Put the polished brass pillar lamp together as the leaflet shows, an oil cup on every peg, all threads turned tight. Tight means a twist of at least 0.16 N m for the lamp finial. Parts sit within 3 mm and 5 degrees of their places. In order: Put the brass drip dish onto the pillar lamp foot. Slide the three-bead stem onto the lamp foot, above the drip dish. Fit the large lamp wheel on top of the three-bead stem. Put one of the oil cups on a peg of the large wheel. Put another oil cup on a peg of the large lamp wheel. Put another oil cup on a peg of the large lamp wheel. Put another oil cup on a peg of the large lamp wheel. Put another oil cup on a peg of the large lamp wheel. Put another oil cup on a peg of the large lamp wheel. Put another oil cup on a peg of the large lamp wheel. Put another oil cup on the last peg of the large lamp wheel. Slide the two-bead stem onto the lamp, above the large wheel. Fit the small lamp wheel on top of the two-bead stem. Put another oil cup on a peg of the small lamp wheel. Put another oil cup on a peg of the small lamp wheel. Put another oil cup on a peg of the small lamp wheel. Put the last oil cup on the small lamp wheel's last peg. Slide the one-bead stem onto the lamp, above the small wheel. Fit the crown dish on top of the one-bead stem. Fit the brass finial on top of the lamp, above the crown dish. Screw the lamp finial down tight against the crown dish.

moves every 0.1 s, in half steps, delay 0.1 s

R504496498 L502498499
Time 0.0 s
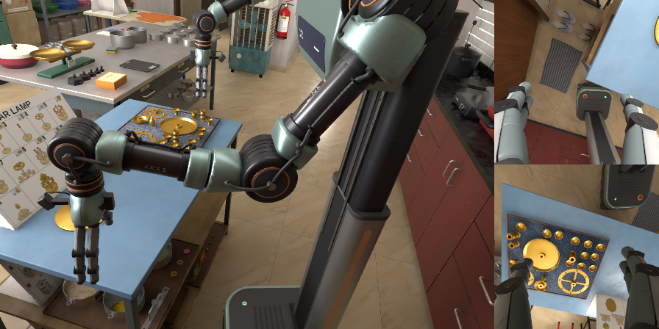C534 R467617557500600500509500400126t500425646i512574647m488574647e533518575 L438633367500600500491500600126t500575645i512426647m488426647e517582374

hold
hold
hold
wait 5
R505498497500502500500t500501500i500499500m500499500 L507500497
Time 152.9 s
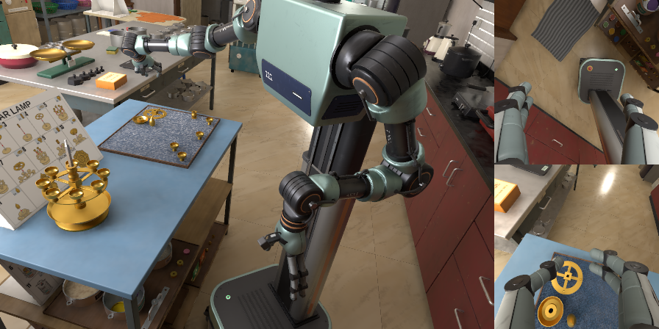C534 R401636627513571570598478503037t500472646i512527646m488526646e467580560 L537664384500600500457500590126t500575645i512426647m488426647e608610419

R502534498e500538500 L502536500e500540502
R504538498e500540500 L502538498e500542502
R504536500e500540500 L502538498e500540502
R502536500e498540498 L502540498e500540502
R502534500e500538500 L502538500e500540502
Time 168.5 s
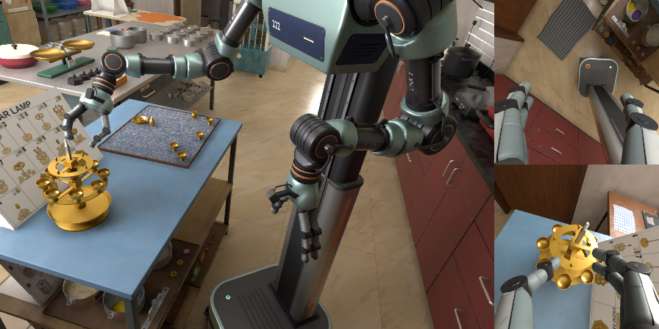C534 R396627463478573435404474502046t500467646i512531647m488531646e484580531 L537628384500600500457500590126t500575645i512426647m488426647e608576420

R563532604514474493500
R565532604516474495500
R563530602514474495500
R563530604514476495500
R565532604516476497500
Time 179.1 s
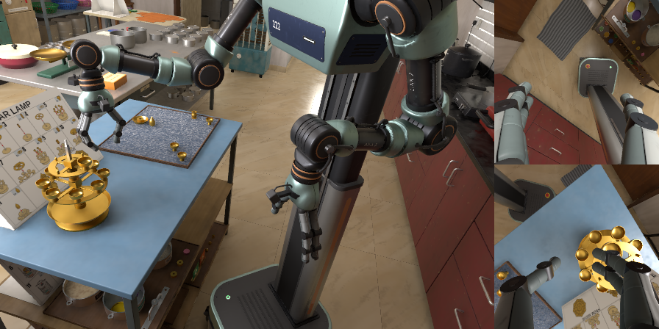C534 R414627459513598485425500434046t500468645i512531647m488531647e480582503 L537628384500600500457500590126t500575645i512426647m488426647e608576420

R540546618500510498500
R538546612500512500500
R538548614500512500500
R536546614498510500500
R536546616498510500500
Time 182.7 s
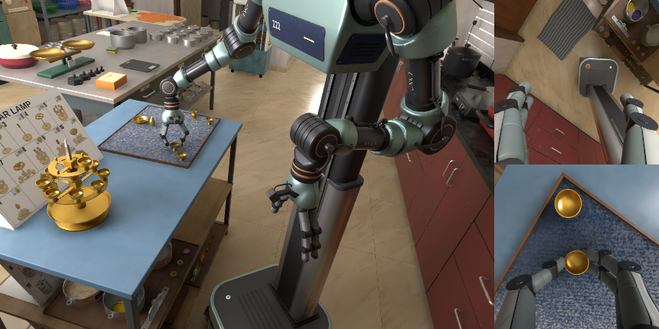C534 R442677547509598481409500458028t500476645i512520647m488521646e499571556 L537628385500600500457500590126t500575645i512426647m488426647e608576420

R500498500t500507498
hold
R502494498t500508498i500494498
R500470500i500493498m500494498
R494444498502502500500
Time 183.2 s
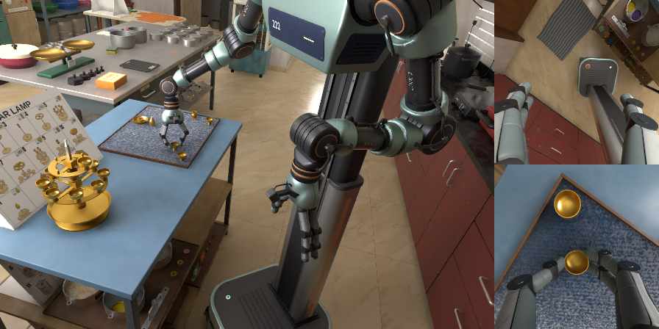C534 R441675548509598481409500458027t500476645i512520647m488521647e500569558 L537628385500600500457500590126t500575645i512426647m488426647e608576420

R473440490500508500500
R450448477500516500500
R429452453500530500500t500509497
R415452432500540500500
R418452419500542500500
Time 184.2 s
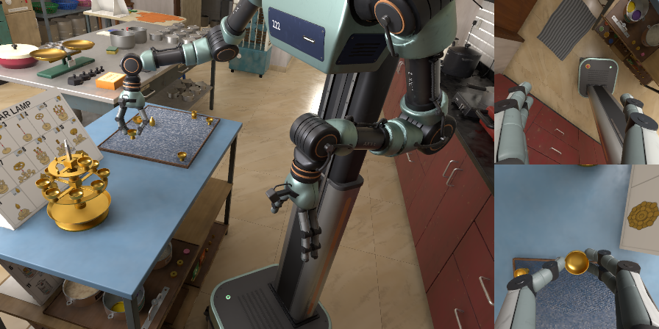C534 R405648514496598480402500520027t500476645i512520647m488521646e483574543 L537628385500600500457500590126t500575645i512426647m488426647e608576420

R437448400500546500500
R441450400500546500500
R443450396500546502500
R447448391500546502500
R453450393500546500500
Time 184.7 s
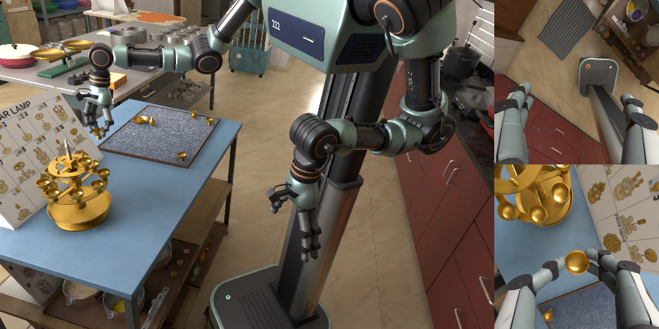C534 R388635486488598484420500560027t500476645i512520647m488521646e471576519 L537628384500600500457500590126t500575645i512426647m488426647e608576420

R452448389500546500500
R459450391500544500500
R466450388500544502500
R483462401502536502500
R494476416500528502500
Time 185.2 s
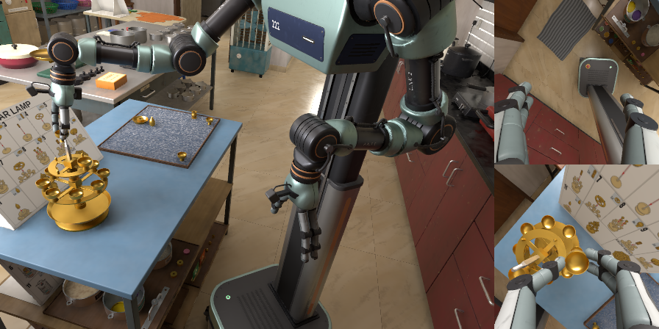C534 R377622456483598490450500587027t500476645i512520647m488521646e462569491 L537628384500600500457500590126t500575645i512426647m488426647e608576420

R503508450500518500500
R507536478
R506532496
hold
hold
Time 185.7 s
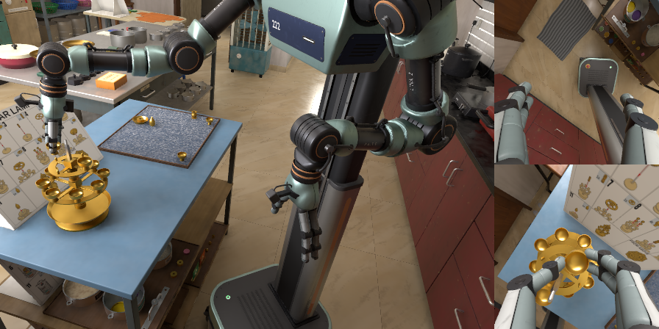C534 R378627448482598492458500591027t500476645i512520647m488521646e461566485 L537628384500600500457500590126t500575645i512426647m488426647e608576420

hold
hold
hold
R504498502
hold
hold
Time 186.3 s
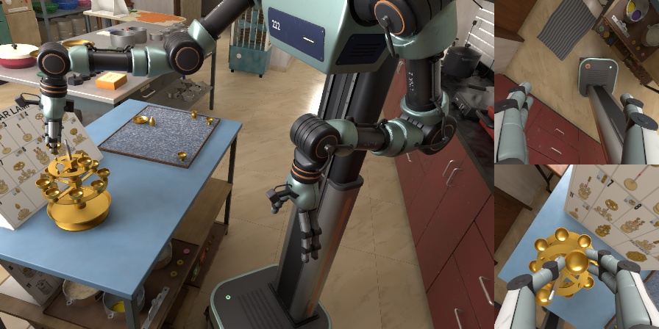C534 R378627448482598492457500590027t500476645i512520647m488521646e462567485 L537628384500600500457500590126t500575645i512426647m488426647e608576420

hold
R500506498500500498500
R498514496502500496500
R500514496
R502512498500500498500
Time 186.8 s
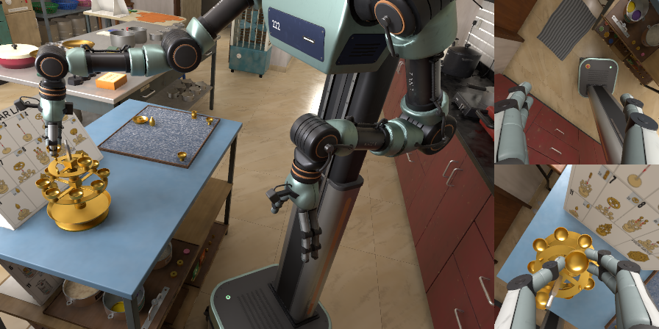C534 R377630448484598492457500590027t500476645i512520647m488521646e460564484 L537628384500600500457500590126t500575645i512426647m488426647e608576420

R502512500
R502508502
R504506502
hold
hold
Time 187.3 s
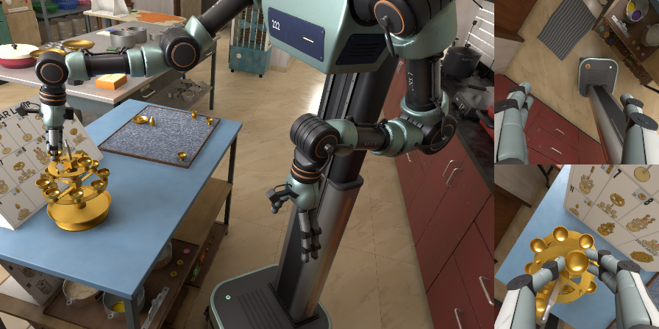C534 R378633448485598492457501591027t500476645i512520647m488521646e459564484 L537628384500600500457500590126t500575645i512426647m488426647e608576420

hold
R502496500500498500500t500504499i500496499m500497499
R502496502500496500500t500499500i500499500m500499500
R502496502500496500500t500499500i500502500m500501500
R502492502t500498500i500503500m500503500
R500466504t500497500i500504500m500504500
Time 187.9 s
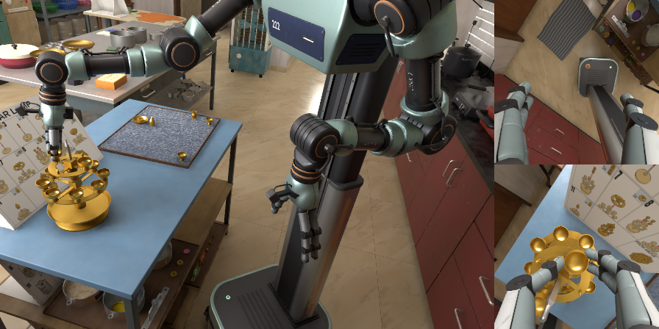C534 R378632448485599492455500589030t500474645i512521647m488522646e459564484 L537628384500600500457500590126t500575645i512426647m488426647e608576420

R499442514500502502500t500492500i500511500m500508500
R501444544500496502500t500495500i500509499
R507458576500482500500
R527480600500468500500
R548500615500458500500m500501500
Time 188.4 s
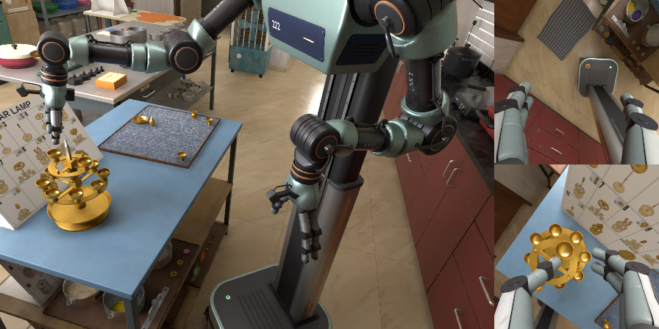C534 R378620459484598491448500585045t500468645i512531646m488530647e463571497 L537629384500600500457500590126t500575645i512426647m488426647e608576420

R564520612498456500500
R575530603498456500500
R583540595500454500500
R584542583500456500500
R588550580500456498500
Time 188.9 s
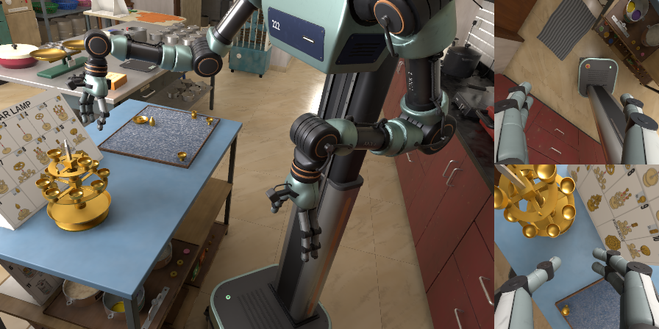C534 R397628488489598484417499556045t500468645i512531646m488531647e479578529 L537628385500600500457500590126t500575645i512426647m488426647e608576420

R587552576498458498500
R591554574498460500500
R591554568498460500500
R593558568500458500500
R593558568500460500500
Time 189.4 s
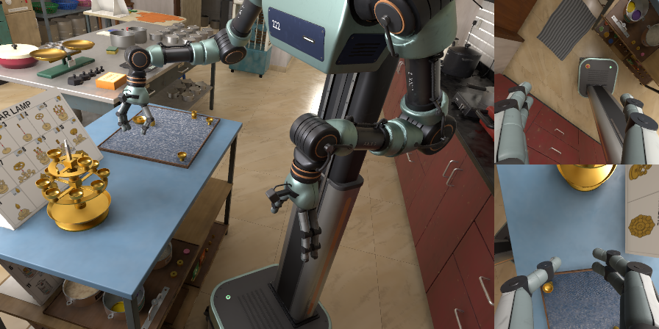C534 R422643508496598481402500519045t500468645i512531646m488531647e496571555 L537628385500600500457500590126t500575645i512426647m488426647e608576419

R593556566498462500500
R592558564498460500500
R588558562498460500500
R578556555500464500500
R555558538500476498500
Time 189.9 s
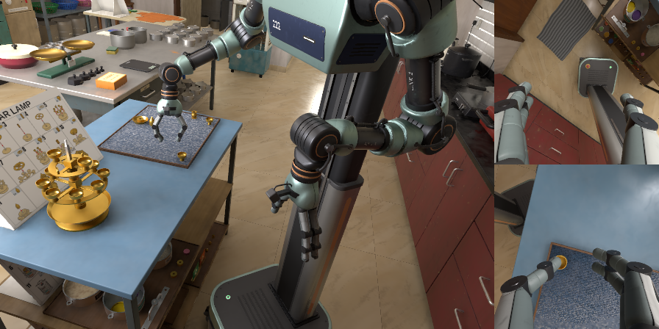C534 R448661527504598479402499479045t500468645i512531646m488531647e509563566 L537628385500600500457500590126t500575645i512426647m488426647e608576420

R529556518500490498500
R508532503
R504510498
hold
hold
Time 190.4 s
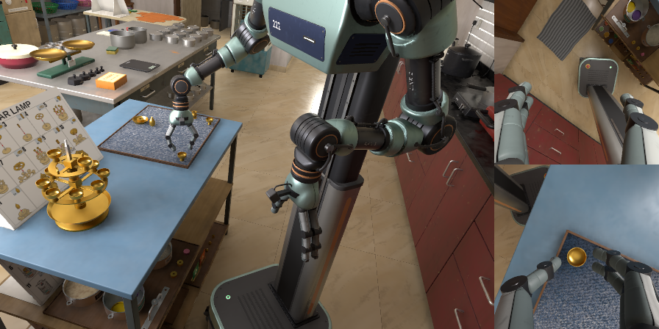C534 R452669530505598479403500475045t500468645i512531646m488531647e511567562 L537628385500600500457500590126t500575645i512426647m488426647e608576420

hold
R500498500
R500508502500498500500t500505500i500496500m500495500
R502524504
R504534504502500502500t500505500i500496500m500495500
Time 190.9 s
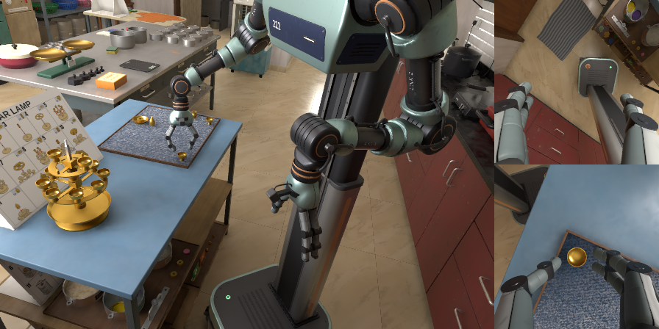C534 R452671530506598479404500474041t500471645i512530646m488528647e511569560 L537628385500600500457500590126t500575645i512426647m488426647e608576420

R502534502502500502500t500505500i500496500m500495500
R500524500t500505500i500496500m500495500
Rt500505500i500496500m500495500
Rt500505500i500496500m500495500
Rt500501500i500500501m500499500
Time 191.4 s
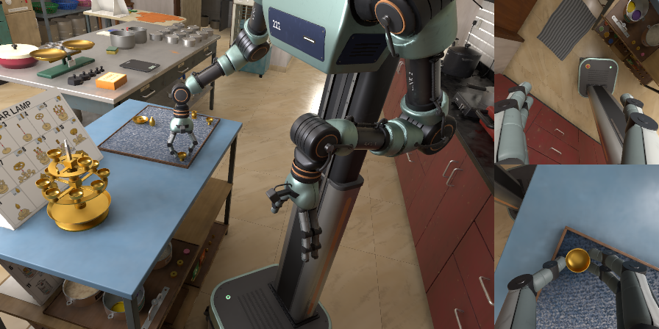C534 R452677531505598480404500474029t500477646i512525646m488522647e511572557 L537628385500600500457500590126t500575645i512426647m488426647e608576420

Rt500504498i500498499m500497499
R502500498t500507497i500495498m500495498
Rt500509497i500493498m500493498
hold
hold
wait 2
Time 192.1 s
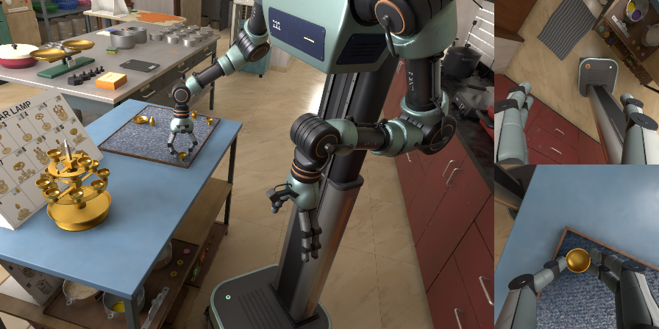C534 R452677531505598480404500474027t500478645i512524646m488521646e511572556 L537628385500600500457500590126t500575645i512426647m488426647e608576420

R500498498
hold
hold
hold
R500466498
R497436490
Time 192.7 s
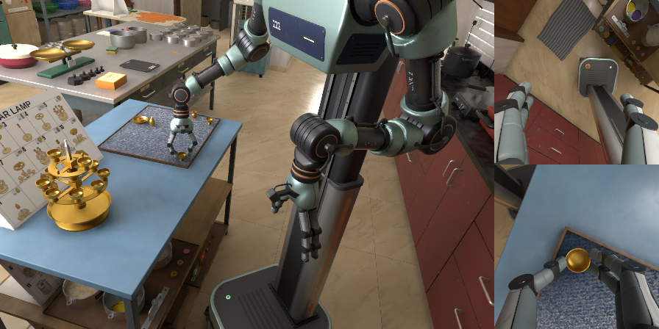C534 R452672530505598480404500474027t500478645i512524646m488521646e511571558 L537628385500600500457500590126t500575645i512426647m488426647e608576420

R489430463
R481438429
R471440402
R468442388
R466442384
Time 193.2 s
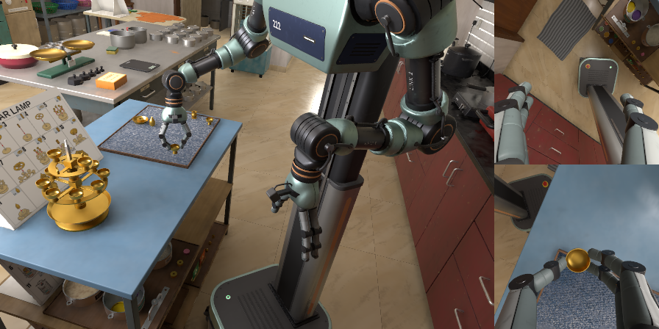C534 R446658510505598480403499474027t500478645i512524646m488521647e510573556 L537628385500600500457500590126t500575645i512426647m488426647e608576420

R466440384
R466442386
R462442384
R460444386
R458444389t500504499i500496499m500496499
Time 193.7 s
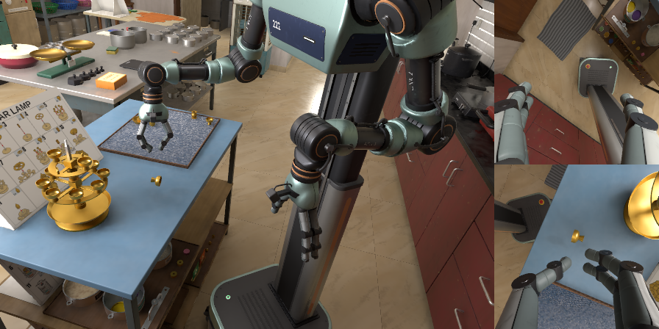C534 R435640476505598480403500474014t500486643i512519645m488515645e503587527 L537628384500600500457500590126t500575645i512426647m488426647e608576420

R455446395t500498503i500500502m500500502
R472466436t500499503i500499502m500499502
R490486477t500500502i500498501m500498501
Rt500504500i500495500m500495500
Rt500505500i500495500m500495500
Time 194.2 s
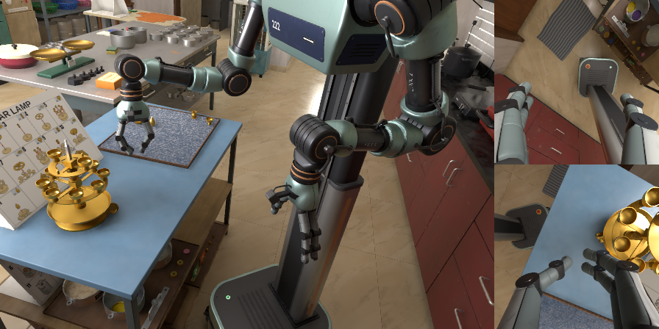C534 R429635464505598480404500474011t500486645i512516647m488513647e497588510 L537629384500600500457500590126t500575645i512426647m488426647e608576420

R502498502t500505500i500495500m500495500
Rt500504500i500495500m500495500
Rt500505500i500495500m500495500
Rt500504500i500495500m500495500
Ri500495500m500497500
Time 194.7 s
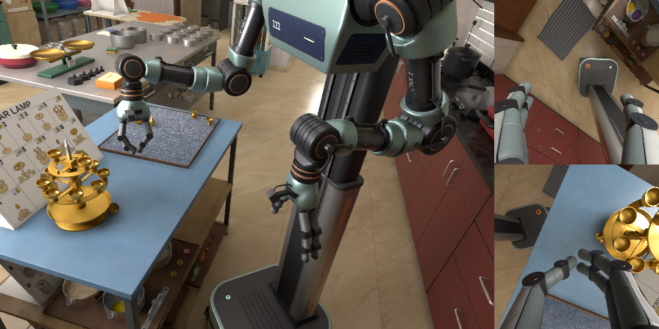C534 R429634464505598480404500474000t500494645i512509647m488506647e497588510 L537629384500600500457500590126t500575645i512426647m488426647e608576420

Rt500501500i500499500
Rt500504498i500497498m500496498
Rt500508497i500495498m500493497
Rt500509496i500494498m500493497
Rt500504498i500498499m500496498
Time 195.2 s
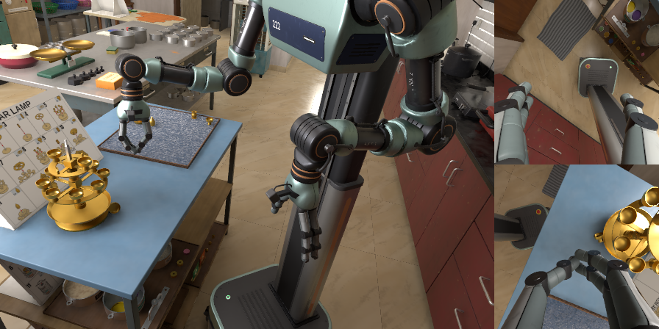C534 R429634464505598480404500474000t500496645i512505646m488504646e497588510 L537628384500600500457500590126t500575645i512426647m488426647e608576420

Rt500501499i500499500m500498499
Ri500499500
Rt500502499i500499500
R498506500502490504500t500499500i500502500m500501500
R494518498507476508500t500488501i500512501m500512501
R494526496511462513500t500478501i500518501m500520501
R492528497511452519500t500478500i500520500m500523500
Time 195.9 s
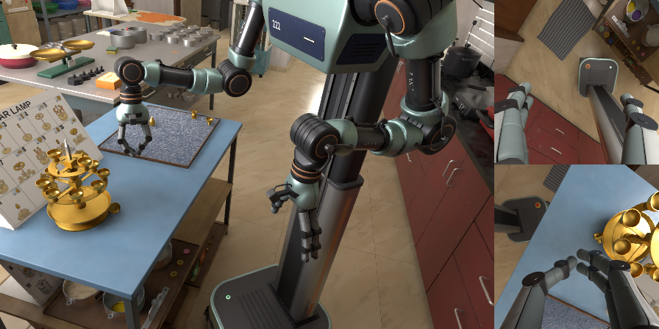C534 R428638464502599485409496458012t500485646i512515647m488513647e498589507 L537628384500600500457500590126t500575645i512426647m488426647e608576420

R492530497512448523500t500485500i500515500
R494530496510446523500
R494532498510442523500i500504500
R490534499508440526500
R490534499506442528500
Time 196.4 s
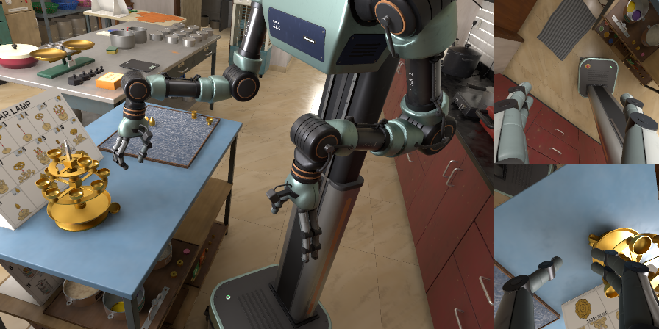C534 R425648463486599491446485417042t500470646i512529647m488529647e504590503 L537628384500600500457500590126t500575645i512426647m488426647e608576420

R490536499504442528500
R492536499502442528500
R490536501500442528500
R490534501498444526500
R490532501496446524500
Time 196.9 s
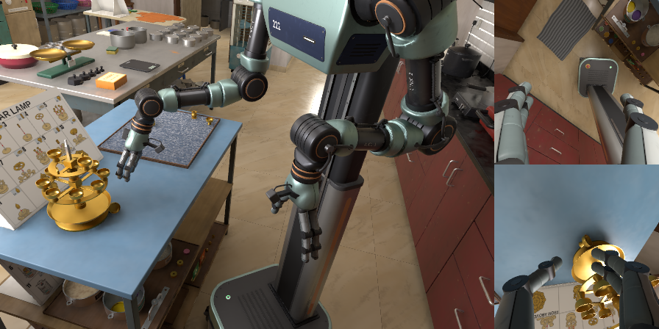C534 R421658462469593480502480402043t500470646i512530647m488530647e510590508 L537628384500600500457500590126t500575645i512426647m488426647e608576420

R490528503495452522500
R492526503495456520500
R494524500493458518500
R494520500493462516500
R492520499495464514500
